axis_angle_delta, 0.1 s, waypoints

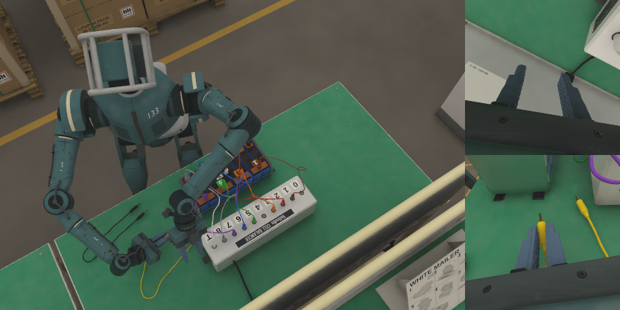R 449 21 58, -53 71 -48, 79 61 2, 10. L 587 131 253, 52 -1 -85, -44 86 -27, 44. Base. Camera 973 262 1617, -47 3 -88, 15 99 -4

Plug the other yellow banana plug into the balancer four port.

right position: -2.1 -4.7 1.2; rotation: 0.74 0.43 -0.51 9.4; gripper: 0.0
left position: -0.2 -6.2 -2.1; rotation: 0.07 -0.95 -0.31 17.3
base: 0.0 0.0 0.0
